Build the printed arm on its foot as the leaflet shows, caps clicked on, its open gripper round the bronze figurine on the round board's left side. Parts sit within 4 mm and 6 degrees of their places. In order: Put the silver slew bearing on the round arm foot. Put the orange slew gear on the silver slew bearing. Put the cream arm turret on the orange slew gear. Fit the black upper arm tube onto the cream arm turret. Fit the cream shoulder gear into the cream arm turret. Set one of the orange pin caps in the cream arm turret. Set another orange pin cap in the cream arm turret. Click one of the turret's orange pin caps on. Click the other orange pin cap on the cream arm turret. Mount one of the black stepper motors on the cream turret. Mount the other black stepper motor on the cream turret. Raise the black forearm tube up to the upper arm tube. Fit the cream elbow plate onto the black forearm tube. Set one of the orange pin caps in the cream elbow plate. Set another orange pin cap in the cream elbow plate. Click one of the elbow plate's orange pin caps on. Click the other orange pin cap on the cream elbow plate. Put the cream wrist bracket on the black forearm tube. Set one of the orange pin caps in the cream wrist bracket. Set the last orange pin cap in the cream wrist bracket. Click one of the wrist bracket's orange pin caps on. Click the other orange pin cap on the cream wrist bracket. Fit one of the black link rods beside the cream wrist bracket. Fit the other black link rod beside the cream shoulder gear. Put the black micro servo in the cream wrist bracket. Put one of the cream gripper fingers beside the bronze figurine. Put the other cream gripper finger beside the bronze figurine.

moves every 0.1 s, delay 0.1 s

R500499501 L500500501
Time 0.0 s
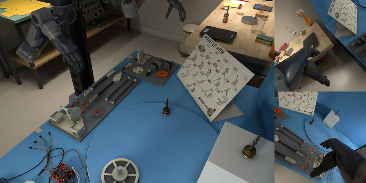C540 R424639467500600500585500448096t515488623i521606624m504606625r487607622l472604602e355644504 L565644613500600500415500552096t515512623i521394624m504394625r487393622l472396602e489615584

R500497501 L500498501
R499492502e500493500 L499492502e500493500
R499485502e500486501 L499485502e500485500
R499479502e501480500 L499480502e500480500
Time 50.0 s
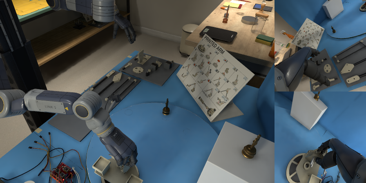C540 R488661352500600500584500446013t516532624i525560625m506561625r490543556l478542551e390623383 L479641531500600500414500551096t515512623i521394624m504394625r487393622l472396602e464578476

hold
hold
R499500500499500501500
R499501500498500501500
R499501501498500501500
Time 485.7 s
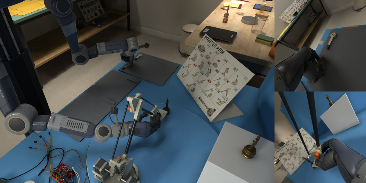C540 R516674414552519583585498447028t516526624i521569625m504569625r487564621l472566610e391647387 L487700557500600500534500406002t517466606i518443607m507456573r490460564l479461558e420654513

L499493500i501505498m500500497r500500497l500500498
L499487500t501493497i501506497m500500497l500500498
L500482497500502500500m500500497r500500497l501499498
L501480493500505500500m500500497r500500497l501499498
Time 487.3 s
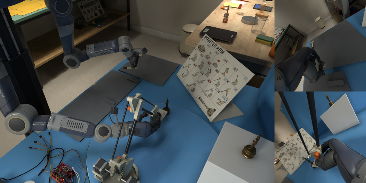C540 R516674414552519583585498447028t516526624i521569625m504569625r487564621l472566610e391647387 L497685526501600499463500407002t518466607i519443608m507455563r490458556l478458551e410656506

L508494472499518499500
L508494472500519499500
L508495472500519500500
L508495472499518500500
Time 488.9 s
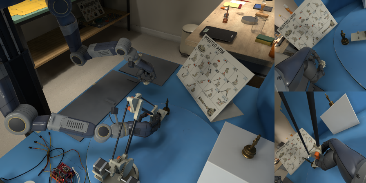C540 R516674414552519583585498447028t516526624i521569625m504569625r487564621l472566610e391648387 L513677475500600497400500496002t518466607i519443608m507455563r490458556l478458551e424654513

L508494472500519499500
L508494472500518499500
L508494472499518499500
L508494473499518499500
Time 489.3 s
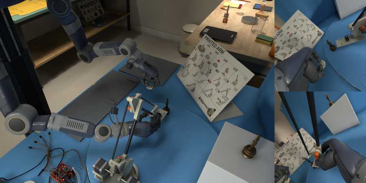C540 R516674414552519583585498447028t516526624i521569625m504569625r487564621l472566610e391648387 L518674461500600497404501528002t518466607i519443608m507455563r490458556l478458551e434651515

L508494472499519500500
L508494472499519500500
L508494472499518499500
L508494472499518499500e528484500
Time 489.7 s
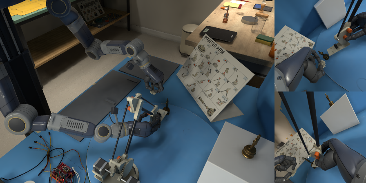C540 R516674414552519583585498447028t516526624i521569625m504569625r487564621l472566610e391648387 L521672450499600496414501551002t518466607i519443608m507455563r490458556l478458551e446645515

L508495473499518499500
L507499475500517499500
L506505479500514500500
L504512484499510500500
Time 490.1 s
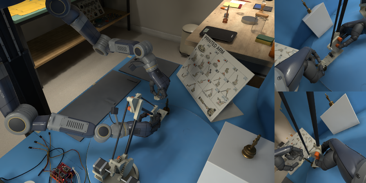C540 R516674414552519583585498447028t516526624i521569625m504569625r487564621l472566610e391648387 L525671438499600497431501572002t518466607i519443608m507455563r490458556l478458551e456639513

L502512490499506499500
L500506496
hold
hold
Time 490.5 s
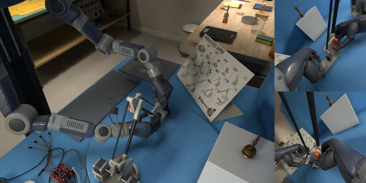C540 R516674414552519583585498447028t516526624i521569625m504569625r487564621l472566610e391648387 L526675434499600496437502577002t518466607i519443608m507455563r490458556l478458551e457638512

hold
L499509499
L499517498500501500500
L499515499
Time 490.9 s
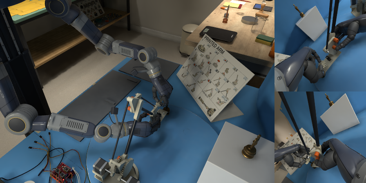C540 R516674414552519583585498447028t516526624i521569625m504569625r487564621l472566610e391648387 L526679434499600496437502578002t518466607i519443608m507455563r490458556l478458551e456639511

L499508500
hold
L498500500
hold
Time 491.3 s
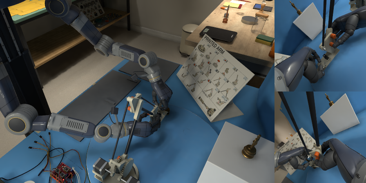C540 R516674414552519583585498447028t516526624i521569625m504569625r487564621l472566610e391648387 L526682434499600496437502578002t518466607i519443608m507455563r490458556l478458551e456640511

L499499500
hold
Ri499489497
L499500499
L500501498500499500500
Ri499490498 L500501498
L499501499
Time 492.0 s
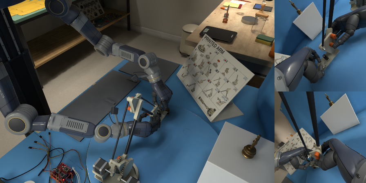C540 R516674414552519583585498447028t516526624i521569625m504569625r487564621l472566610e391648387 L526683433498600496437502577002t518466607i519443608m507455563r490458556l478458551e456640510

L499502500
L499503500
L498504500
L498505500
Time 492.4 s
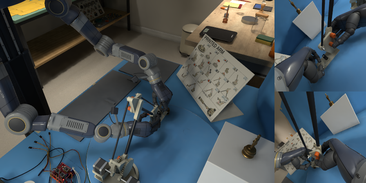C540 R516674414552519583585498447028t516526624i521569626m504569625r487564621l472566610e391648387 L526684433499600496437502577002t518466607i519443608m507455563r490458556l478458551e456640510

L499504500
hold
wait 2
L499500500
L499502500
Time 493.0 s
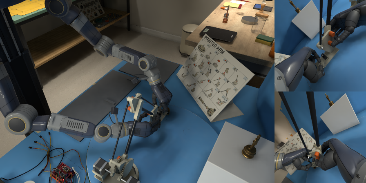C540 R516674414552519583585498447028t516526624i521569626m504569625r487564621l472566610e391648387 L526685433499600496437502577002t518466607i519443608m507455563r490458556l478458551e455640510

L498504500
L498505500499500500500
Rt500515496 L498505500
L499503500500500499500
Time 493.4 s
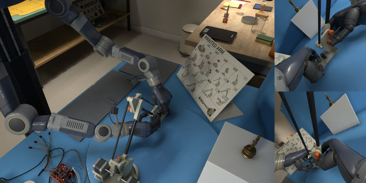C540 R516674414552519583585498447028t515526624i521569626m504569625r487564621l472566610e391648387 L526687433498600495437503577002t518466607i519443608m507455563r490458556l478458551e455641510

Rt501515496
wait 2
Lt501496498i500503498
Lt500501500i500501500
Lt500502500i500498500
Rm500495499 Lt500503501i500497500
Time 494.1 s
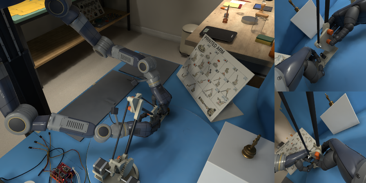C540 R516674414552519583585498447028t515526624i520569626m504569625r487564621l472566610e391648387 L526688433499600495437503577003t518467606i519443608m507455563r490458556l478458551e454641510

Lt500505501i500495500
Lt500503500
Lt500503500i500497501
Li499498501
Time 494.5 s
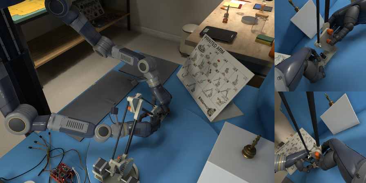C540 R516674414552519583585498447028t515527624i520569626m504569626r487564621l472566610e391648387 L526688433499600495437503577009t518471607i519439607m507455563r490458556l478458551e454641510

Ri500489497 L499499500i499498501
L499496500
L499489501t500498500
L499481501
L499477501i500499500m500501505r500500503l500502504
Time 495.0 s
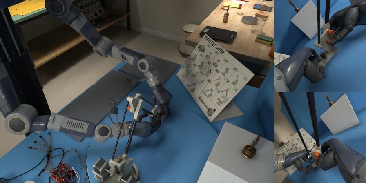C540 R516674414552519583585498447028t515526624i521569625m504569626r487564621l472566610e391648387 L526684433499600495437503577009t518470607i518437608m507455563r490458556l478458551e455640510

L499478501m500501506r500501504l500501503
L499484501m500500506r500502507l501502506e506494503
Lm500500506r500500504l500501503
Li500501500m500500506r500500504l500500503
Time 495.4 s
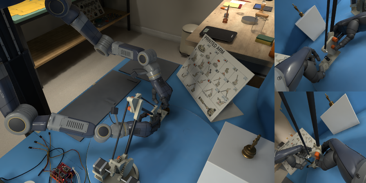C540 R516674414552519583585498447028t515526624i521569625m504569626r487564621l472566610e391647387 L526677433499600495437503577008t518469607i518436608m507456570r490459562l478460556e457639511

Lr500500502l500500502
Lr500500502
L497498503500499500500t500502500i500498500r500500502
L495496508500496500500r500500502l501500501
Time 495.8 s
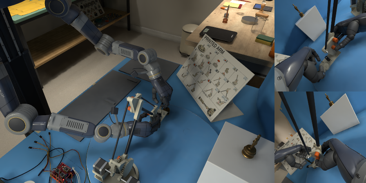C540 R516674414552519583585498447028t515526624i521569625m504569626r487564621l472566610e391647387 L526677434499600495436503577008t518469607i518437608m507456574r490459564l478460558e456639512

L492494515500493500500
L490492523500490500500r500501501
L488493530500486501500l500501501
L488494534500483501500
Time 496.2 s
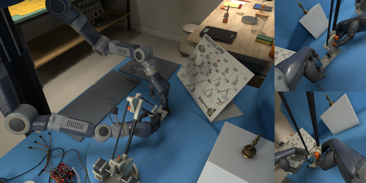C540 R516674414552519583585498447028t515526624i521569625m504569626r487564621l472566610e391647387 L523675442500600495427503568011t518471607i518435608m507456574r490459566l479460559e448644516

L490497536500482501500
L493500535501482500500
L495502534501481500500
L495503533501481501500
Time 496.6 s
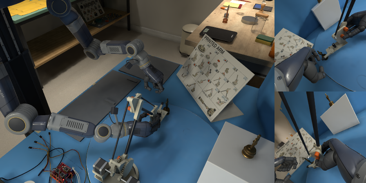C540 R516674414552519583585498447028t515526624i521569625m504569626r487564621l472566610e391647387 L519674457501600495411503546011t518471607i518435608m507456574r490460566l478461560e435650516

L495503533501482501500
L495503533500482501500
L496503533500481501500
L496503533501481501500e486504498
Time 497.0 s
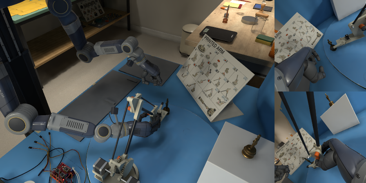C540 R516674414552519583585498447028t515526624i521569625m504569626r487564621l472566610e391647387 L517675472501600495402502518011t518471607i518435608m507456574r490460566l478461560e426653514

L495503533501482500500e487503498
L495502533501482500500
L495503533501481501500
L495503533500481501500
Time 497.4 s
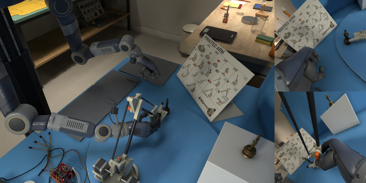C540 R516674414552519583585498447028t515526624i521569625m504569626r487564621l472566610e391647387 L516677487501600496401501490011t518471607i518435608m507456574r490460566l478461560e420654513

L496503533500482500500
L495503533501482500500
Rm501495498 L495502533501481501500
L495502533501481501500
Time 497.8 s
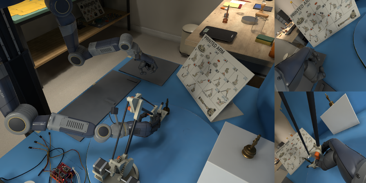C540 R516674414552519583585498447028t515526624i521569625m504569626r487564621l472566610e391647387 L514678502502600496408500462011t518471607i518435608m507456574r490460566l478461560e417655511

L496503533501482501500
L495503533500482500500
L495503533500481500500
L495503533500481501500
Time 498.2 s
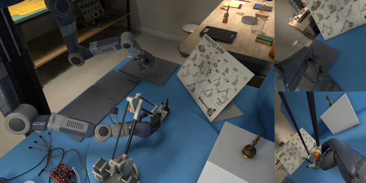C540 R516674414552519583585498447028t515526624i521569625m504569625r487564621l472566610e391647387 L512680519502600497425499434011t518471607i518435608m507456574r490460566l478461560e417655511

L496502533501482501500
L496502533501482500500
L495503533500481500500
L495503533500481501500e510497511
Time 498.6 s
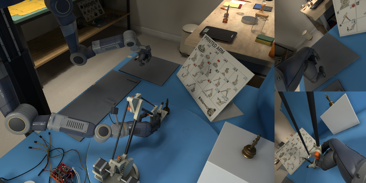C540 R516674414552519583585498447028t515526624i521569625m504569625r487564621l472566610e391647387 L511682532502600498443499418011t518471607i518435608m507456574r490460566l478461560e420654513

L496502533501482501500
L496502533501482501500
L495502532500481500500
L495502533500481500500
